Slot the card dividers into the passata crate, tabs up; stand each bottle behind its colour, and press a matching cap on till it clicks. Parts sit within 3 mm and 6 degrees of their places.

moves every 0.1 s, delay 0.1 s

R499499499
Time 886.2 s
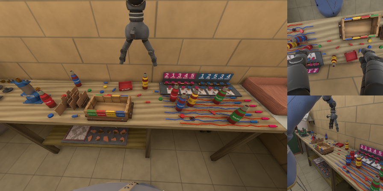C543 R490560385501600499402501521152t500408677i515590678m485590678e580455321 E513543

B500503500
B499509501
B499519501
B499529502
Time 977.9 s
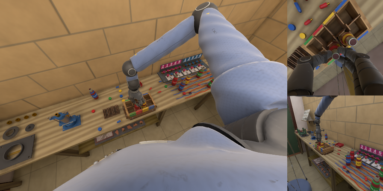C557 R483688355503600500592497461014t500480676i515515678m485516677e568551394 E485557

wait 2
R499499498t500515494i500486494m500488495
Rt500506498i500494498m500495498
Rt500499500i500501500m500501500
Rt500498500i500502500m500502500
Rt500498500i500503500m500503500
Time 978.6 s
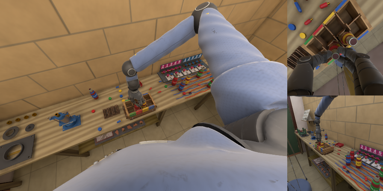C557 R483688354503600500592497461016t500478676i515516678m485517678e567551394 E485557

Rt500497500i500504500m500504500
Rt500493500i500511500m500508500
Ri500509500
Rt500497500
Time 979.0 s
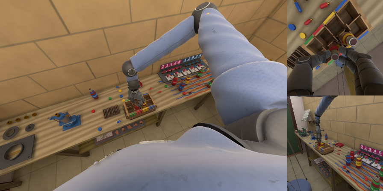C557 R483688354503600500592497461025t500474676i515521678m485521678e567552394 E485557

Rt500501500i500502499
hold
hold
R500493499
R500486499
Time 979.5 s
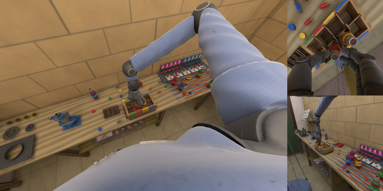C557 R483688354503600500592497461032t500472676i515527678m485526678e567552394 E485557

R499477499
R498472498500500502500
R496476497
R496484496500500501500
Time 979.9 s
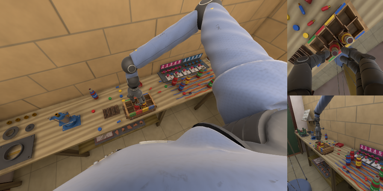C557 R483680354502600500592498461032t500472676i515527677m485526678e570546393 E485557

R497493497
hold
hold
hold
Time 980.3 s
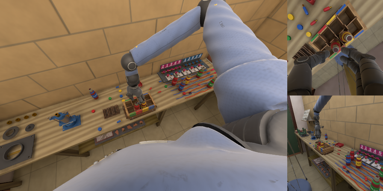C557 R482676354501600500592499461032t500472676i515527677m485526678e570544393 E485557

hold
R499503498
R499508498
R499514499e500511500
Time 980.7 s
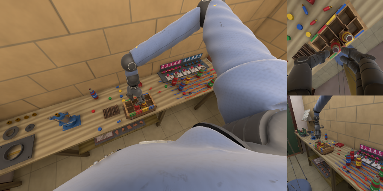C557 R482677354501600500592499461032t500472676i515527677m485526678e570544393 E485557

R499518500e500513501
R499518499e502515501
R499514499e501510500
R500513498
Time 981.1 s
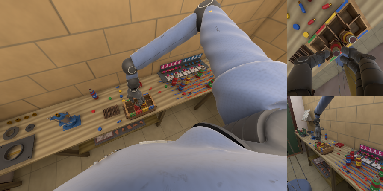C557 R482685354501600499592499461032t500472676i515527677m485526678e569549393 E485557

R499507499
hold
hold
R500499499
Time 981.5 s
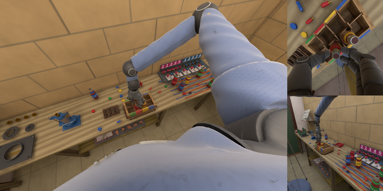C557 R481687354501600500592499461032t500472676i515527677m485526678e568552394 E485557

hold
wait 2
Rt500504500i500496500m500496500
hold
Rt500504500m500496500
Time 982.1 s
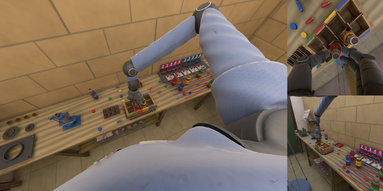C557 R482687354501600500592499461030t500473676i515526677m485526678e568552393 E485557

Rt500504500i500496500m500496500
Rt500504500m500496500
Rt500504500i500496500m500496500
Rt500499500i500496500m500496500
Rm500496500
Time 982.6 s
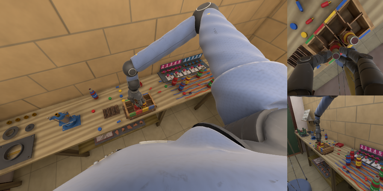C557 R482687354501600500592499461019t500479676i515521678m485520678e568552393 E485557

Ri500496500m500501500
Rt500506498i500499499m500498499
Rt500512496i500496498m500495498
Rm500493498
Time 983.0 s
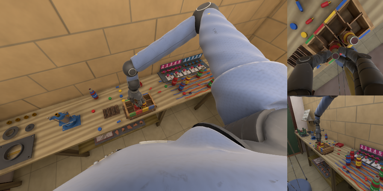C557 R482687354501600500592499461018t500478676i515518678m485518678e568552394 E485557

Rt500509497i500494498
hold
hold
R499492498t500511496i500492497m500491496
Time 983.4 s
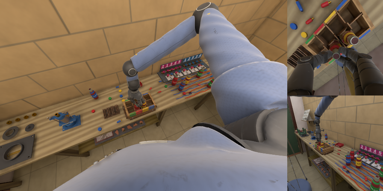C557 R482687354501600500592499461015t500481676i515519677m485518678e568552393 E485557

R499484499i500491497m500490496
R500470499t500512496i500490497m500489496
R501458499500500499500t500514494i500489496m500488495
R500454499t500516493i500488495m500487495
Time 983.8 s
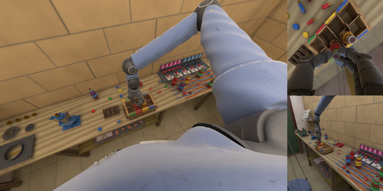C557 R482681354501600500592499461015t500481676i515518677m485517678e570547393 E485557

R500459499499500498500t500517493i500487495m500486495e506469498
R500470499e505476498
R500481500
R500491499
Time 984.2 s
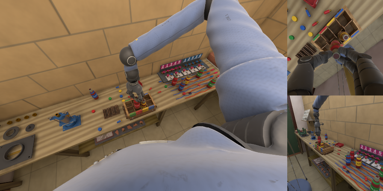C557 R482666354502600499592498461014t500481676i515518677m485517677e571536393 E485557

R499495499
hold
hold
hold
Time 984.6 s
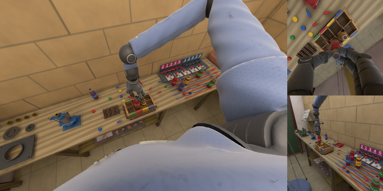C557 R483664354502600499592497461014t500481676i515518677m485517678e571534392 E485557

R499501499
R499505499
R499509499
R499511499
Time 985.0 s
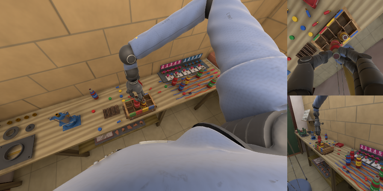C557 R482665354503600499592497461014t500481676i515518677m485517678e571535393 E485557

R499515499
R500519499
R500522498
R499522498e501516501
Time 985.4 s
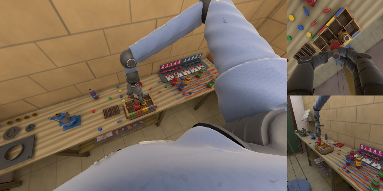C557 R482673354503600499592497461014t500481676i515518677m485517678e570541393 E485557

R499521499e500516502
R499521499e500518501
R499518498e501515501
R499514499e501510500
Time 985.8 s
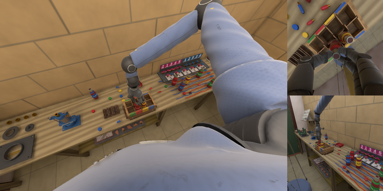C557 R483682354503600498592497461014t500481676i515518677m485517678e569548393 E485557

R499510499
R499505498
R500501498m500485494
hold
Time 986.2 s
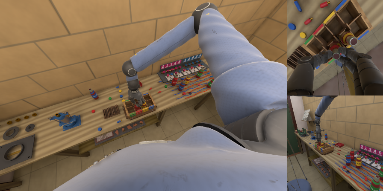C557 R482688354502600499592497461014t500481676i515518677m485517678e568552393 E485557

hold
R499499499
R499500499t500512496i500490497m500489496
Rt500504499i500497499m500496499
Rt500499500i500501500m500501500
Rt500498500i500502500m500502500
Rt500497500i500503500m500503500
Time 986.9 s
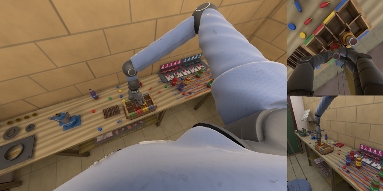C557 R482688354502600499592497461016t500480676i515519677m485518678e568552394 E485557

Rt500496500i500504500m500504500
Rt500494500i500507500m500507500
Ri500507500m500506500
Ri500503500m500504500
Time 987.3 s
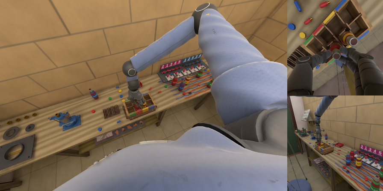C557 R482689354502600499592497461025t500476676i515523677m485523678e568552394 E485557

hold
hold
hold
R499493499t500497500i500502500m500502500
R499485499
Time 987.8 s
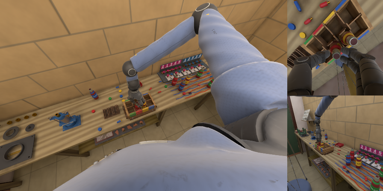C557 R482688354502600499592497461031t500473676i515527677m485526678e568552394 E485557

R498474499
R494467500
R481473504
R468485508500500500500
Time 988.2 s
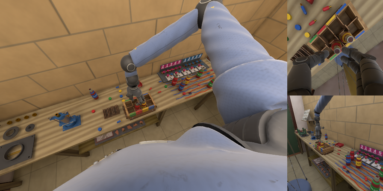C557 R481677355502600499592498461036t500470676i515528677m485528678e568546393 E485557

R456496513500501500500e467497503
R450502516501501500500
R446504517
R446503516501501501500
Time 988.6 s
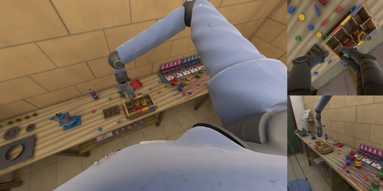C557 R462677361503600499592497460036t500470676i515528677m485528678e554544394 E485557

R447499516
R448499516501501501500e458502496
R447499516502501501500
R446499517502501502500
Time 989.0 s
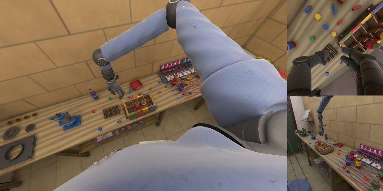C557 R439677368502600499591498459036t500470676i515528677m485528678e535545393 E485557

R446499517
R446500517501501501500
R446500516501501501500
R447500516502501501500
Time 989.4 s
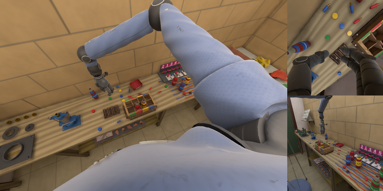C557 R416677376501600500591499458036t500470676i515528677m485528678e517547389 E485557

R448500516502501501500
R447500517502501501500e453505483
R447501517
R449500516502501501500
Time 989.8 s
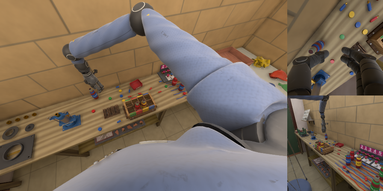C557 R394678383501600501590500456036t500470676i515528677m485528678e497549382 E485557

R456500514
R464499511
R476499507
R487499504
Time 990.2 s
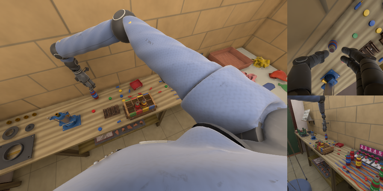C557 R376678388500600502590500456036t500470676i515528677m485528678e479552372 E485557

R495499502
hold
hold
hold
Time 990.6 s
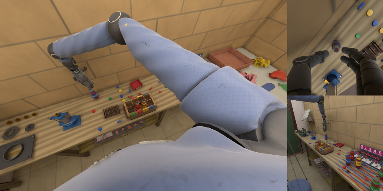C557 R374678390500600502590501456036t500470676i515528677m485528678e475553370 E485557

R501499499
hold
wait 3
R502499499
hold
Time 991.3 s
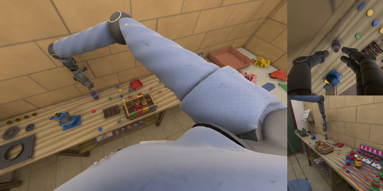C557 R374678390500600503590501456036t500470676i515528677m485528678e475553370 E485557

hold
R501499499
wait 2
R500503499
R500508499
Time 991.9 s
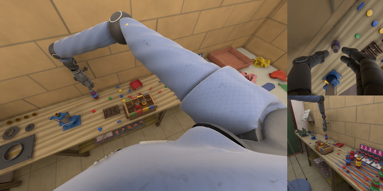C557 R374678390500600503590501456036t500470676i515528677m485528678e476553370 E485557

R500514499
R500518499
R500518499
R501515499
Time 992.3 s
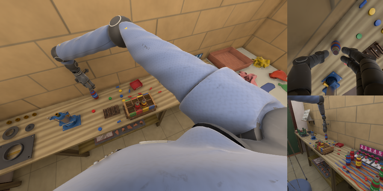C557 R374684390500600502590501456036t500470676i515528677m485528678e475557369 E485557

R501511498
R501507498
R500503499
R500500499
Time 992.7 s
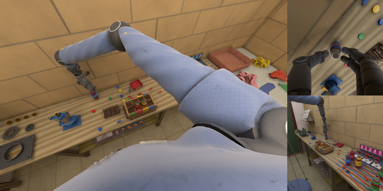C557 R374690390500600502590501456036t500470676i515528677m485528678e474560369 E485557

hold
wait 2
Rt500504500i500496500m500495500
hold
hold
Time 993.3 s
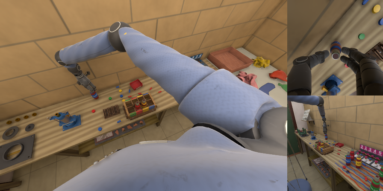C557 R374690390500600503590501456032t500472676i515527677m485526678e474561369 E485557

Rt500504500i500496500m500495500
Rm500495500
Rt500504500i500496500m500495500
Rt500504501i500496501m500495500
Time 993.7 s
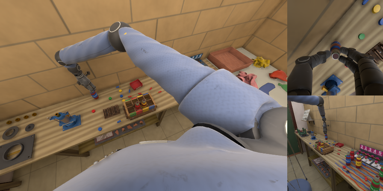C557 R374690390500600503590501456023t500476676i515523677m485520678e474561369 E485557

Rm500495500
Rt500499500i500496500m500501500
Ri500495500m500501500
Ri500495500
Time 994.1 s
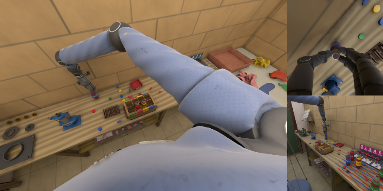C557 R374690390500600503590501456019t500478677i515519678m485519679e474561369 E485557

Rt500501500i500499500m500499500
Rt500505499i500498499m500496499
Rt500507498i500497498m500494498
Ri500496498
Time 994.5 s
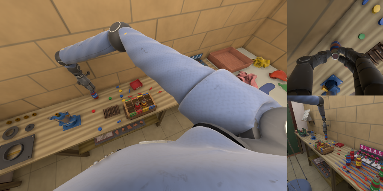C557 R374690390500600503590501456017t500478676i515517678m485519678e474561369 E485557

Rt500507498i500495498m500494498
Rt500508497i500494498m500494498
Rt500509497m500493498
Rt500509497i500493498m500492498
R501495499t500513495i500490496m500489496
R501489499t500514495m500488496
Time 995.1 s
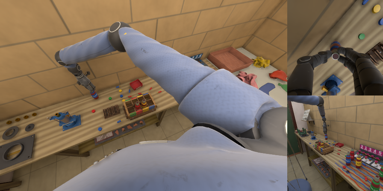C557 R374690390500600503590501456015t500479676i515516678m485518678e474561369 E485557

R501478499t500515494i500489496m500487495
R502465498t500517493i500488495m500486494
R510458497t500518493i500487495m500485494
R525462495m500484494
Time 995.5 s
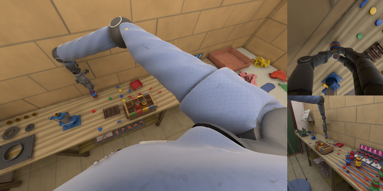C557 R375682389500600503590502456014t500480676i515515677m485517678e476555370 E485557

R539470492499500500500e539476523
R550478491
R554483490
R556486489
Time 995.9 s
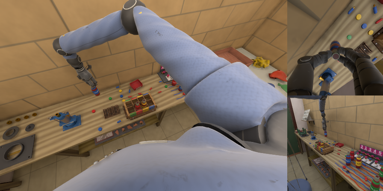C557 R389670387499600503590502456014t500480676i515515677m485517678e492545380 E485557

R555485489498500499500
R555485489
R554485489e545485511
R553485488e542472507
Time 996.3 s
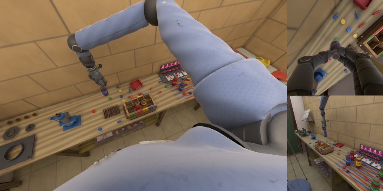C557 R412664383499600502590502456014t500480676i515515677m485518678e515540388 E485557

R553485488e542472505
R554484488499500498500e546480505
R555486489498500498500e548487504
R554486489e549488502
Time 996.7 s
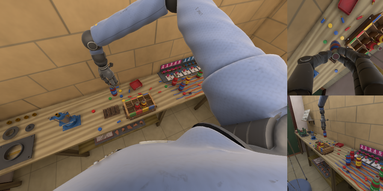C557 R435658379500600502590501456014t500480676i515515677m485518678e534528391 E485557

R554485489e550489500
R554485488e550490498
R553484489499500499500e552490496
R553485489e553492494
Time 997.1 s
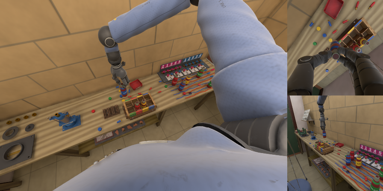C557 R458652375500600501590500456014t500480676i515515677m485518678e556522392 E485557

R554486489499500498500e553492492
R554486489e554492490
R554488489e554493487
R554489489499500499500e557495484
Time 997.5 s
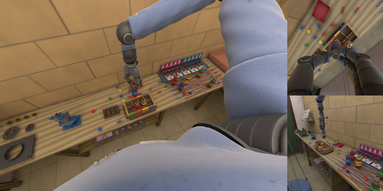C557 R481647371501600500590499456014t500480676i515515677m485518678e578519388 E485557

R553493489e555498482
R549496490499500499500
R538508492
R522526494
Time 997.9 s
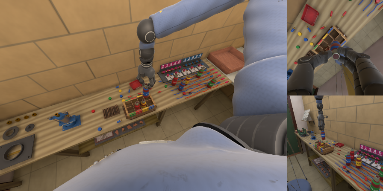C557 R504644368501600500590499456014t500480676i515515677m485518678e601517382 E485557

R509536497
R502537499499500499500e499525505
R500529499e497519504
R500519498
